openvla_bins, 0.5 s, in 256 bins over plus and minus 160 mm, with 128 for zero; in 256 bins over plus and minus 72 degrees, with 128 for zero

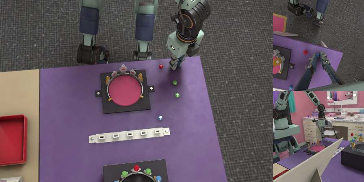R 141 -100 1044, -4 38 93, 80 -54 26, 14. Camera 947, 4 -38 -93

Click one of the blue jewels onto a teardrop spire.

119 126 110 128 128 128 0
